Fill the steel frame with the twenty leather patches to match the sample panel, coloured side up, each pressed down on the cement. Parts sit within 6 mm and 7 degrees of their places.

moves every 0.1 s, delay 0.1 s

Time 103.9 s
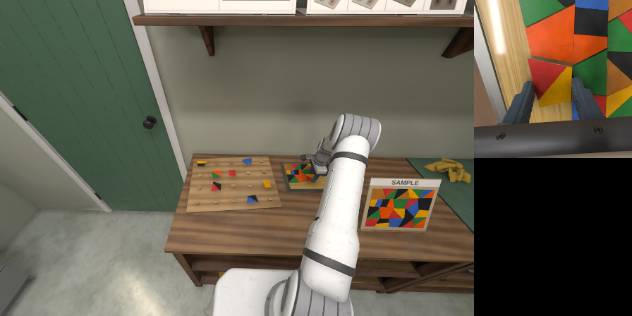C544 R603694409500600506500494600045e575572344

R499503500
hold
hold
hold
R500500500500500500510
R500500500500500500504
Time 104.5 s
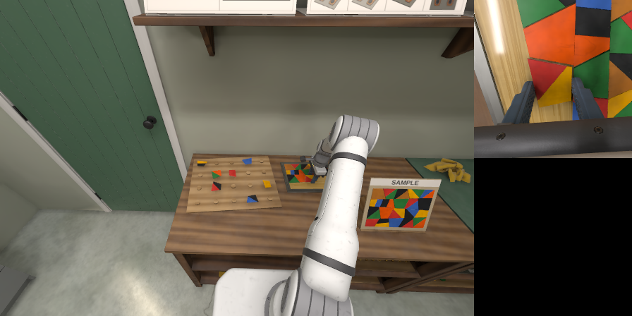C544 R603695410500600506500494600045e575574345

hold
hold
R498500501500498500500
R496501504500495500500
R495501505500495500500
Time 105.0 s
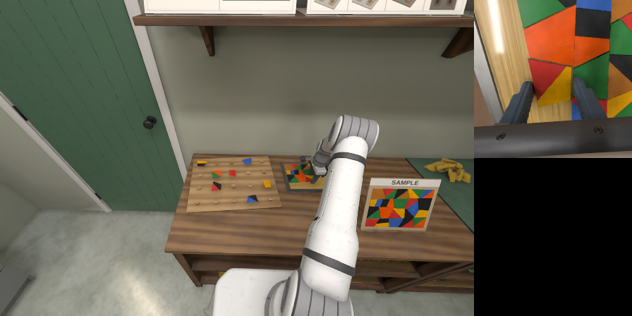C544 R603695410500600506498494600049e575574345

hold
R499499499
R500495495501500500500
R494487492
R482477489500499500500
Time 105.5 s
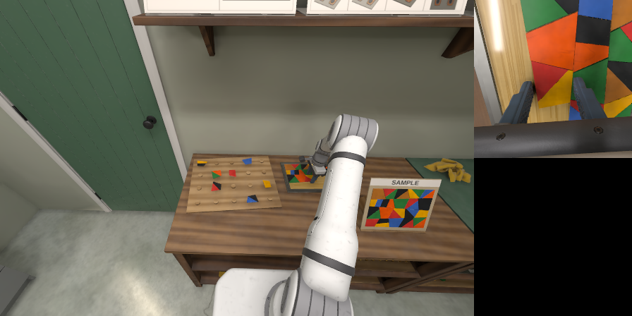C544 R602694409500600506494494600049e574573345

R467478486
R454488481499499500500
R447497478499499500500
R445499478499498500500
R444499477498498500500
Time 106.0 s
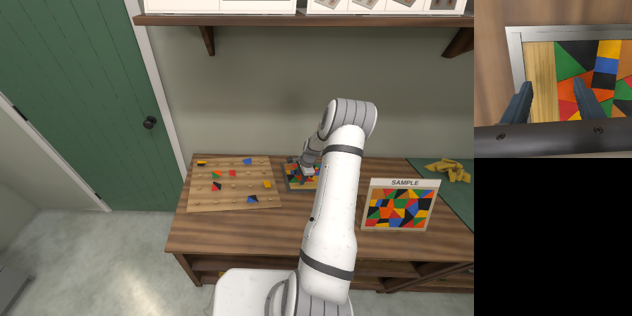C544 R580688400501600505492495600049e564560341

R444499477
R445500477499499500500
R445500477499498500500
R445499478498498501500
R444499478
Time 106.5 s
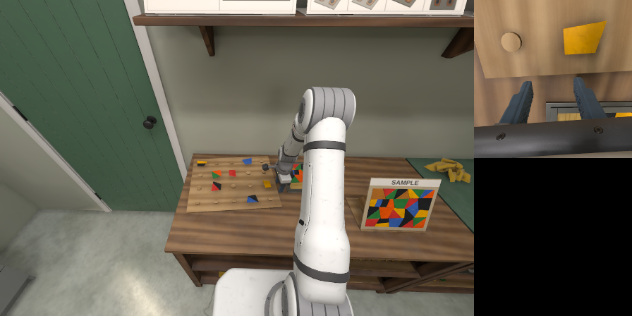C544 R551687389501600503489497599049e547552338

R445499477499499500500
R445500477499498500500
R450502480498498501500
R460506484
R474507489
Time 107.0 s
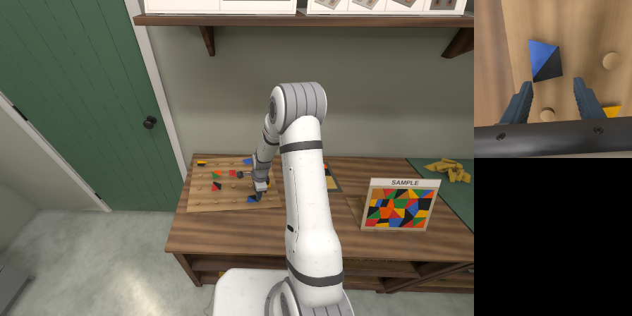C544 R523688378500600501486499599049e530548334

R489504495
R498501499
hold
hold
R500507500
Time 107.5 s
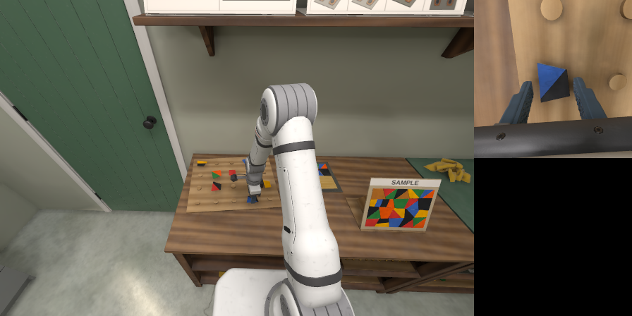C544 R518690376500600500487500599049e525549334

R500514500
R500511500500499500487
R500504500
hold
hold
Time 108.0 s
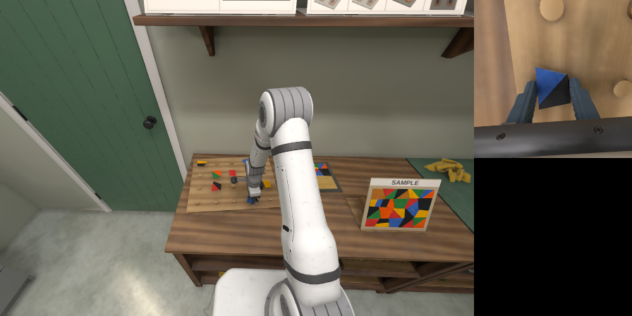C544 R518694376500600500486500599039e525551337

R500493500
R500482500500500500496
R500479499
hold
R500497500
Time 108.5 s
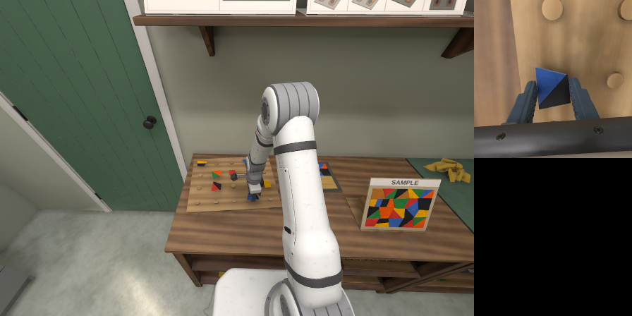C544 R518687376500600501486499599039e526548334

R500500501
hold
R506500502500506500500
R517500506500517500500
R531500511501529500500
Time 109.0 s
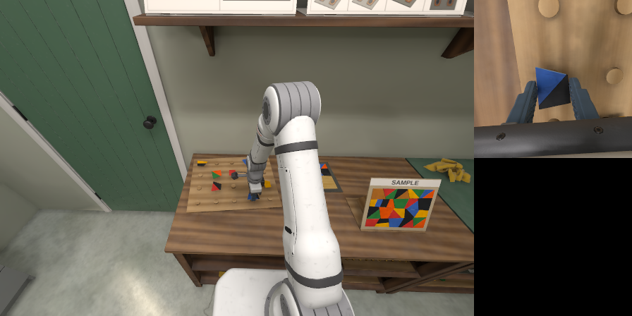C544 R520687376500600500492500600039e526547333

R543500515501540500500
R549500517501547500500
R551500518501549500500
R551500518501549500500
R551500518501548501500
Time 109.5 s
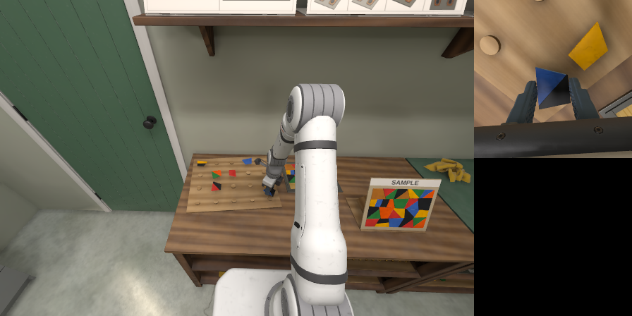C544 R543687385500600502564498576039e540549336

R551500518501548501500
R551500517501549501500
R551500518501549501500
R551500518501549501500
R551500518501549501500
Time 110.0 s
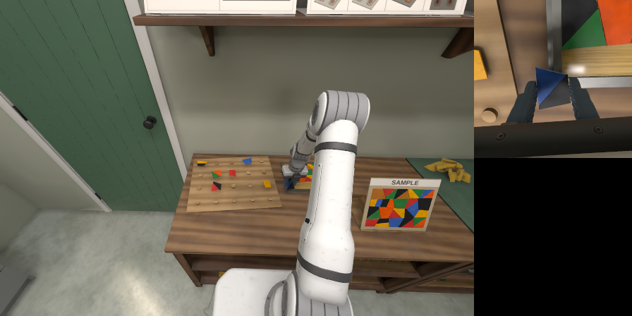C544 R571687394500600504600500498039e556554338

R551500517501549502500
R551500518501549502500
R551500518501549502500
R550500518501548502500
R550500518502548502500
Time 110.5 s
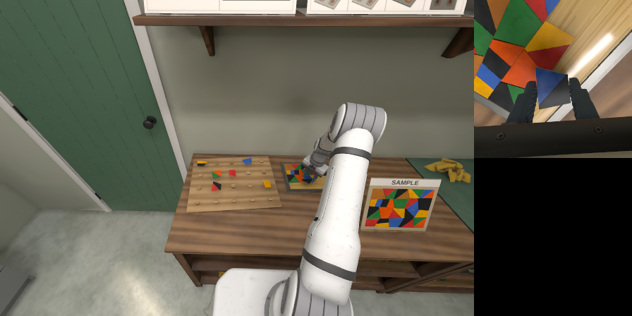C544 R598687403500600505560504420039e570563340

R546505516502544502500
R537515513501536502500
R524519508501523501500
R510516503501510500500
R502510500
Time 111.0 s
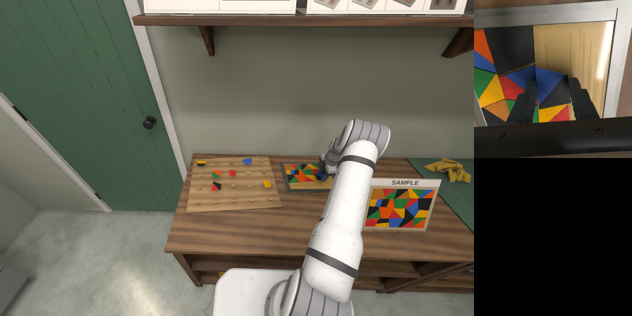C544 R617693409500600507502507400039e581576342

R499506500500500500500
hold
hold
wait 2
R500500500500500500510
R500500500500500500505
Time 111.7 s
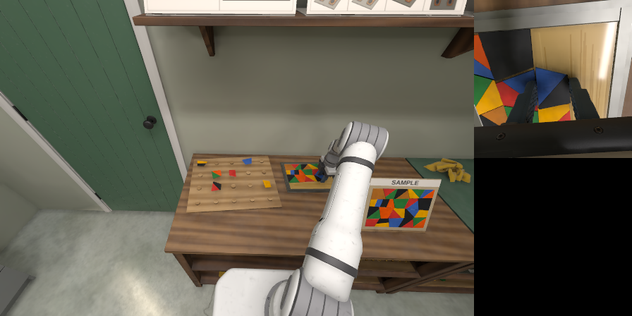C544 R617695410501600507501507400039e582578343

hold
hold
R498500501500498500500
R494501504500495500500
R493501505500495500500
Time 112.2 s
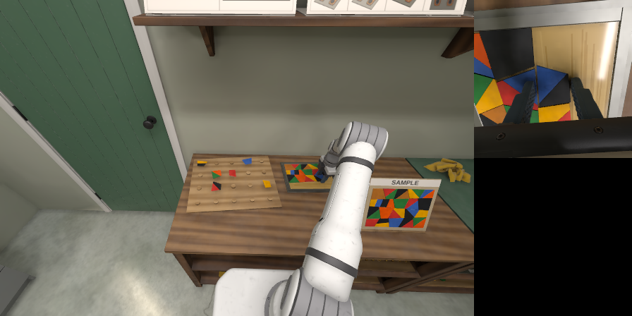C544 R616695410500600507503507400044e582578344

R496501503500497500500
R499499499
R500495495
R493488492500496500500
R481477493500488499500
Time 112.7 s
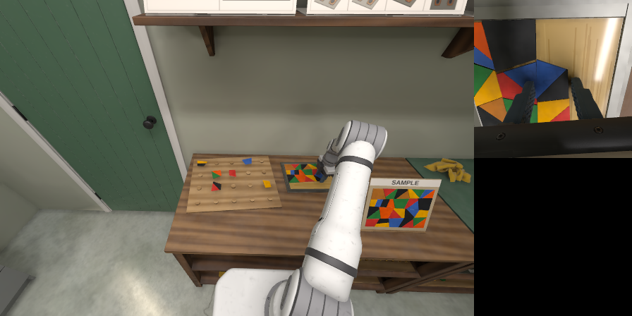C544 R615694410500600506508506401044e581577343

R466478494500478498500
R452487493499470498500
R445497491498466498500
R443500491498464498500
R442500490498464499500
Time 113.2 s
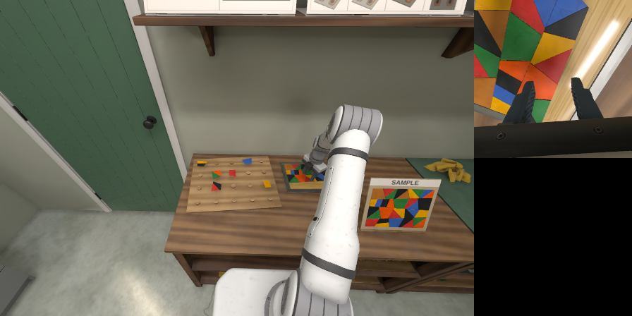C544 R593687406501600505553504415044e570565342

R442499490498464499500
R443499491498464499500
R443499491498464499500
R443500491498464500500
R443500491499464500500
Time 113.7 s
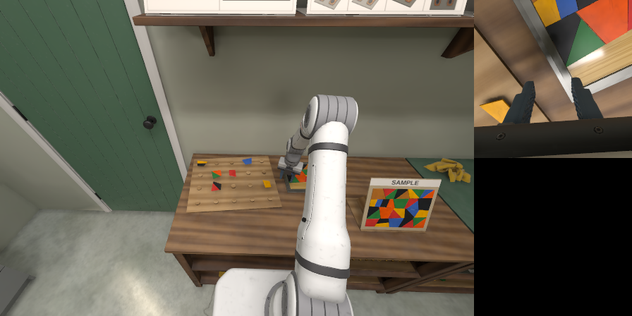C544 R562687401501600502594500467044e553558342

R448502491499468500500
R458506493499474500500
R473507496499483500500
R489504498499492501500
hold
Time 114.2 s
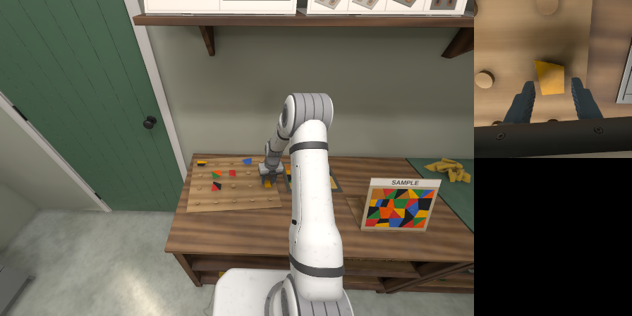C544 R541689398501600500599499513044e540557342

hold
R500500500
hold
hold
R500507500
R500514500500500500487
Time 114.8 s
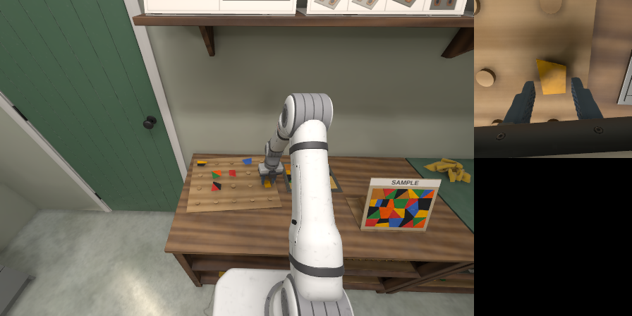C544 R541690398500600500599500513044e539557343

R500512500
hold
hold
R500498499
R500488500500500500496
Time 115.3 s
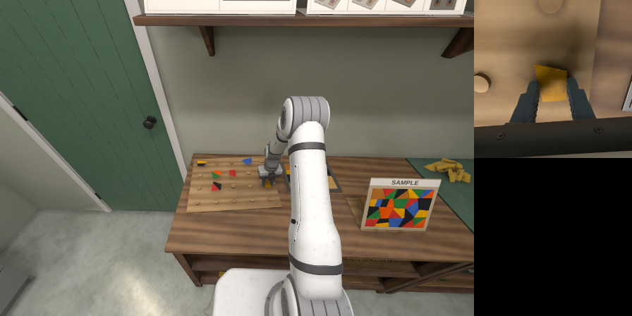C544 R541693398500600500599500513033e540560345

R500478500
R500482500
hold
hold
hold
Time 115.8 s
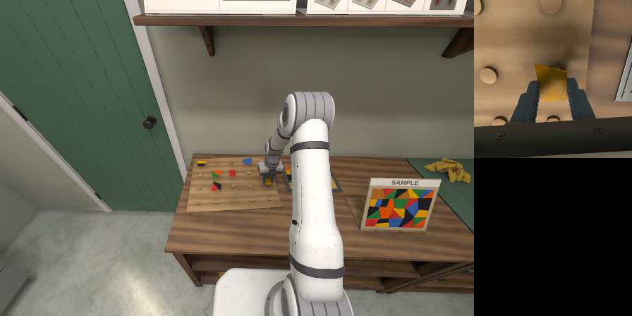C544 R541687398500600500599500513033e539556341

hold
R513499502501494500500
R528499504501487500500
R544499506501480500500
R553500507501475499500
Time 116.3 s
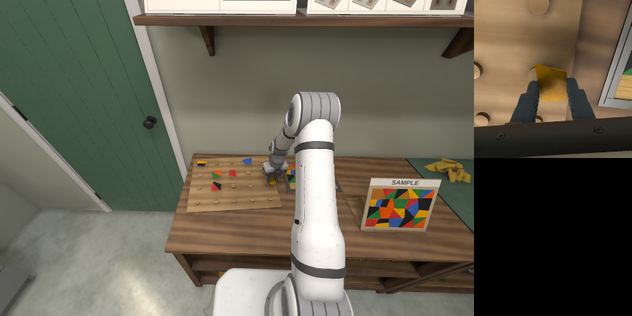C544 R548687399500600501597500526033e543556342

R558501508502473499500
R559500508502472499500
R559500508502472499500
R558500508502472498500
R558500508501472498500
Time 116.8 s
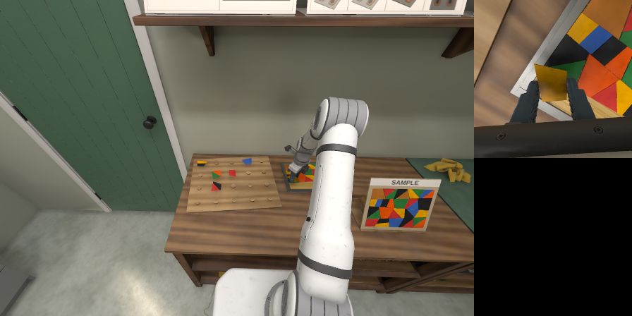C544 R579687403500600504573498569033e560560342

R558500508501472498500
R558500508502472498500
R558500508502472498500
R558500508502472498500
R556502508502473498500
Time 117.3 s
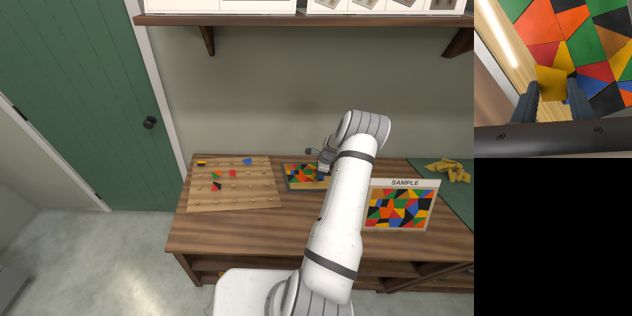C544 R610687407500600506530494595033e576568341

R547510507502478498500
R535518505501483498500
R519518503501490499500
R506513501
R500507500
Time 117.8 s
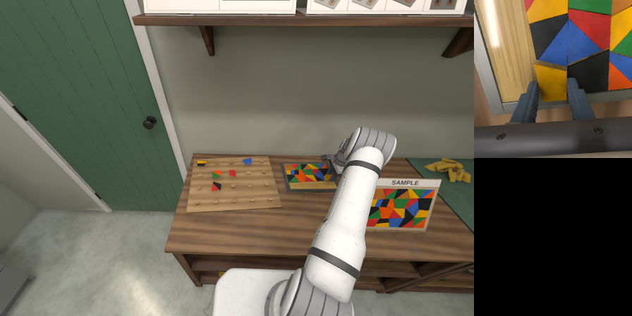C544 R628694410500600508499492600033e588581341

R500504499
R500502500
hold
hold
R500500500500500500510
R500500500500500500505
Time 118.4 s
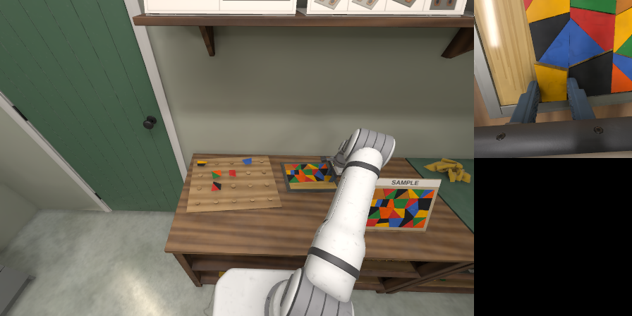C544 R629695410500600508499492600033e588583342

hold
hold
hold
hold
R500501501500499500500
R500501504500496500500
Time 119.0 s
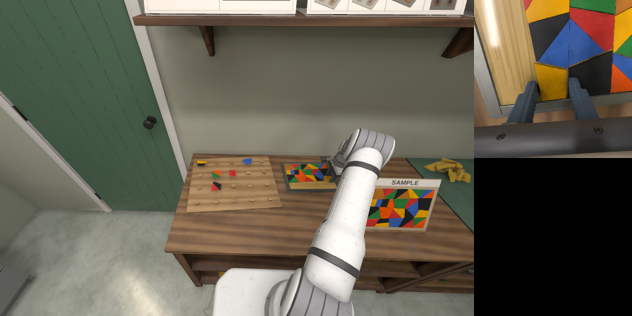C544 R629695410500600508499492600038e588583342

R500501505500495500500
R500501504
R500499500
R500496496
R493487494500502500511
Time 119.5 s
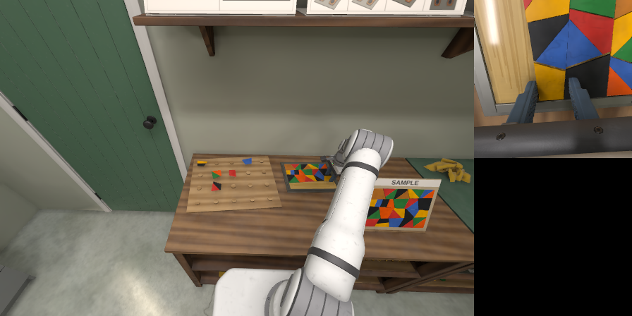C544 R628695411500600507494493600038e588584343

R479477497500507500500
R462477502500512501500
R447487504499517501500
R440496503498520501500
R437499503498521502500
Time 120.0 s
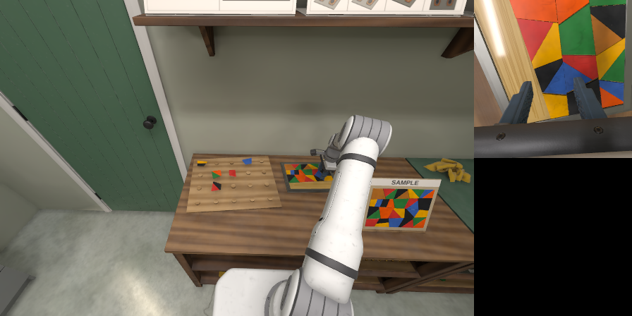C544 R611687411501600507514493599049e580572342

R437500504499521502500
R437500504499521501500
R437500504499521501500
R437499504499521502500
R437499503499521502500
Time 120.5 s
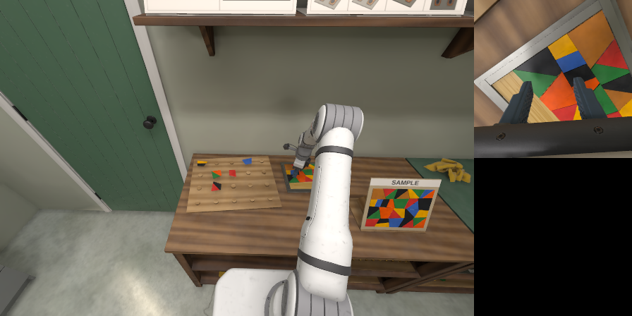C544 R578687413501600505550495586049e562565345

R437500503499521501500
R437500504499521501500
R437500504499522501500
R438499504499522501500
R437499503499521501500
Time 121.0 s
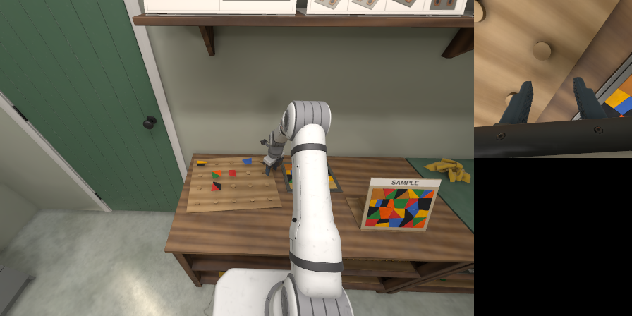C544 R544687415501600503580497560049e543564347

R437500503499521501500
R437500504499521501500
R438500504499521501500
R438500504499521501500
R443502503499519501500
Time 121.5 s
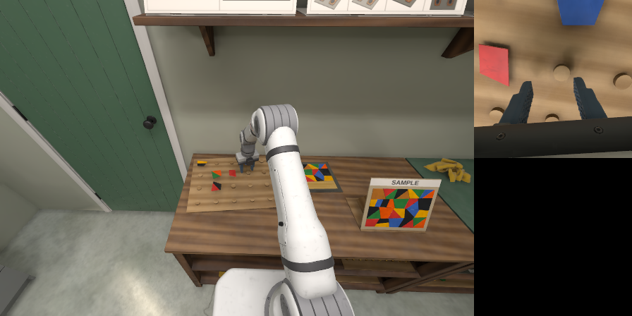C544 R511687418501600501597499526049e524567348

R454507502499515501500
R471507502500510501500
R488504501
R497500500500501500500
hold
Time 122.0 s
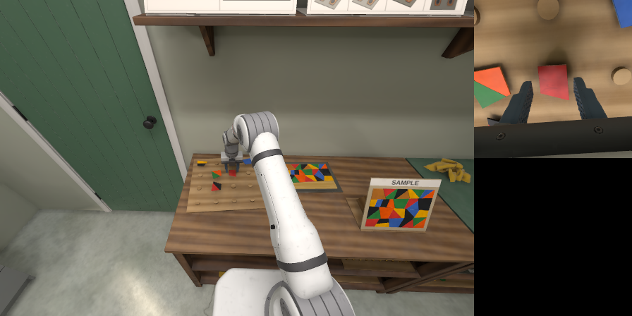C544 R494689419501600500600499507049e513573349

hold
hold
hold
hold
R500508500
R501514500500500500485
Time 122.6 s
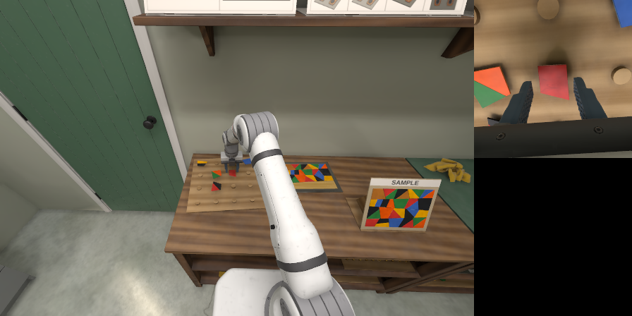C544 R494689419501600500600499507049e513573349

R501512500
R500503500
hold
hold
hold
R500498500500500500496
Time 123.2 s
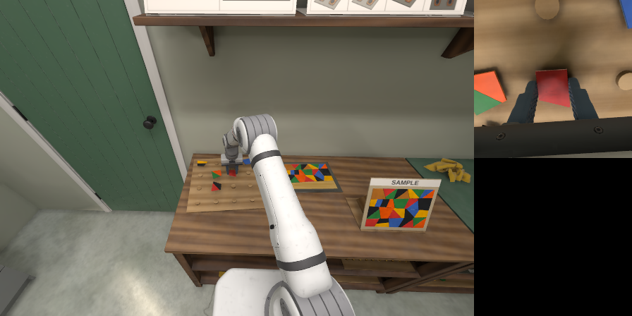C544 R494693419501600500600499507037e513576350

R500488500
R500478500
R500482500
R500493499
hold
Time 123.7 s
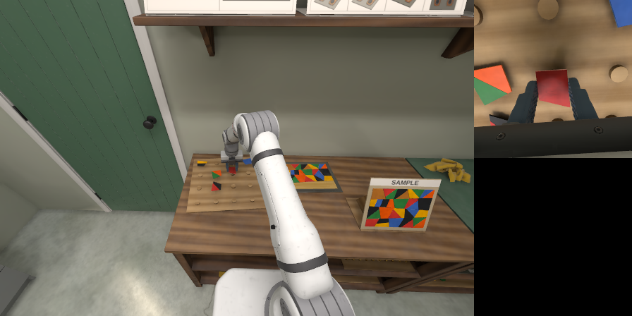C544 R494687419501600500600499507037e513572349

hold
R515499496500492500500
R531500493500484500500
R548500489500475501500
R559500485500469500500
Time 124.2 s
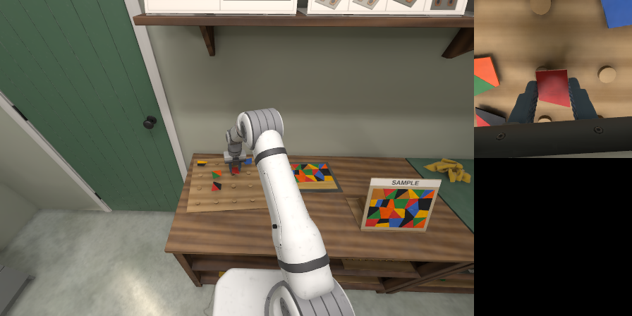C544 R500687417501600500598499518037e517569348

R564499484500467500500
R565499484500466500500
R565499484500465499500
R564500484500465499500
R564500484500466499500
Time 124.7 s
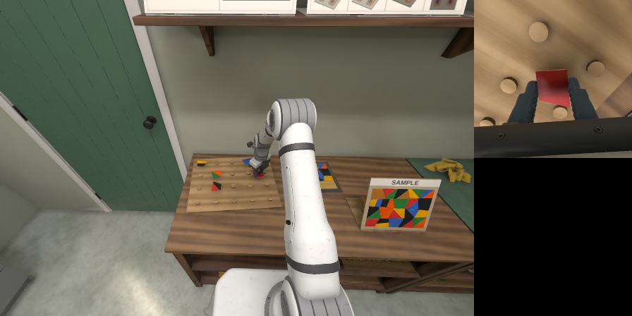C544 R533687409500600500571500570037e535561345

R564500484500466499500
R564499484500465500500
R562501484500466500500
R553509487500472499500
R539518490500479499500
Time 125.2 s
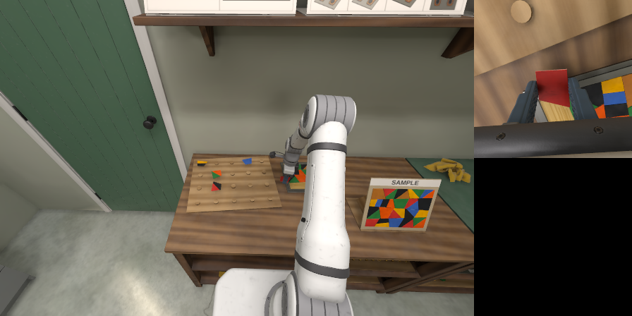C544 R566687400500600500517500599037e554558342

R520519495500488499500
R507514498
R501507500
R500504500500500500500
hold
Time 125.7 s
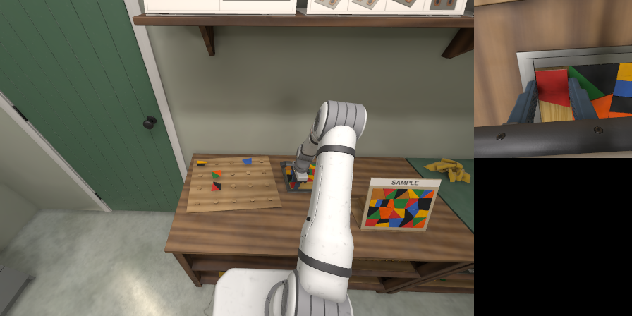C544 R577695398501600500497500600037e561563343

hold
hold
hold
R499500500500500500510
R499500500500500500505
hold
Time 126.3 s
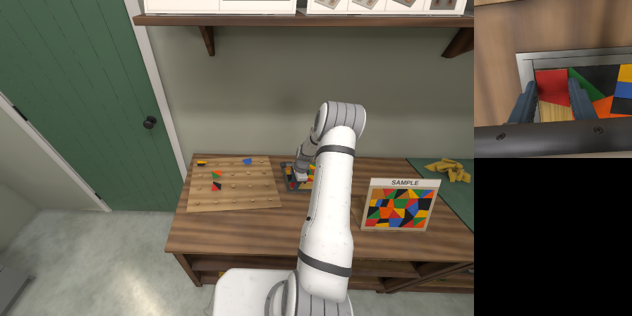C544 R577695398501600500497500600038e561563344

hold
R498497500500500500510
R487487504
R472478509500501501500
R456479513501502501500
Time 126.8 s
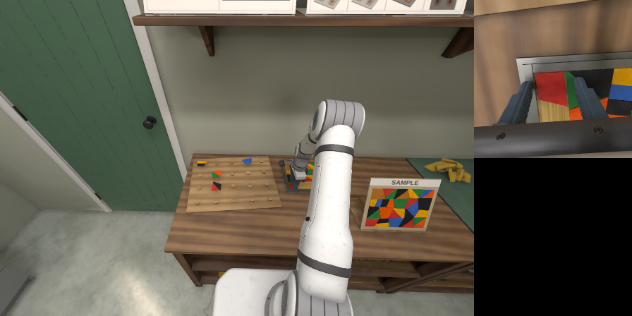C544 R573692399500600500497500600052e559562343

R446486516501502501500
R440494517501502501500
R439498519501502502500
R440500518
R440501518501502502500
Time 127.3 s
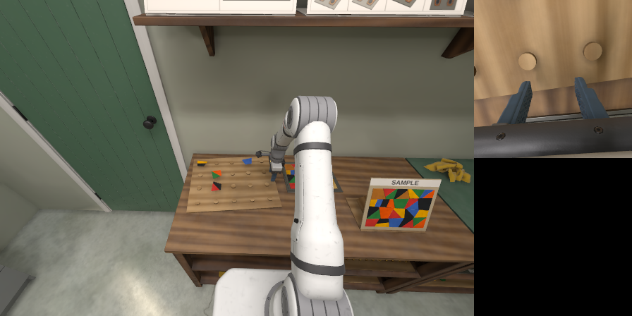C544 R544687408498600502501498600052e544560344

R440500518501502502500
R440499518501502502500
R440500518501502502500
R440500518
R440500518501502502500
